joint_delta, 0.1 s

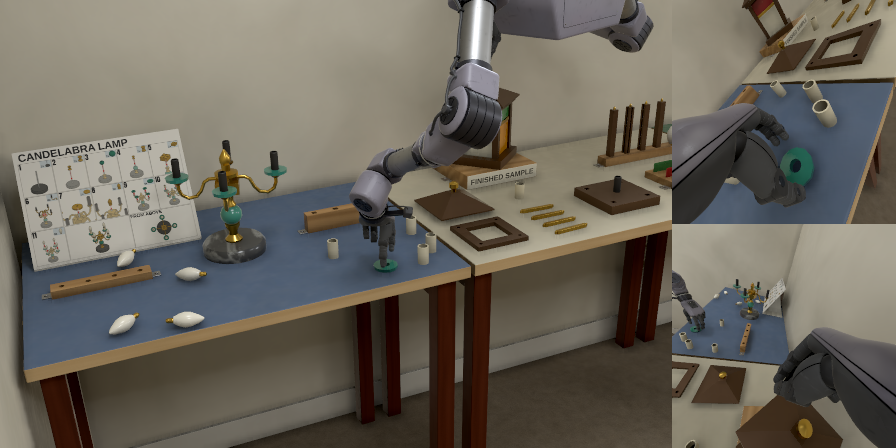R joints 4 47 129 83 -83 -6, 395 -256 376, -21 25 -94, 66 75 5, 0, tips 15 41 124, 21 52 125, 5 49 125, -12 41 60, -27 39 55. L joints -39 35 104 70 -40 -68, 189 355 39, 0 -1 -100, -62 78 -1, 66, tips 15 -6 124, 24 -87 126, 5 -88 126, -11 -40 66, -27 -38 59. Torso joints 709. Base. Camera -996 1482 831, 71 -58 -40, -65 -75 -5

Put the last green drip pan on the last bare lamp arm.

Rt501504499i500498499m500500499r500500500l500500500 L528472458502485461501t500500500i500501500m500500500r500500500l500500500 B500500500
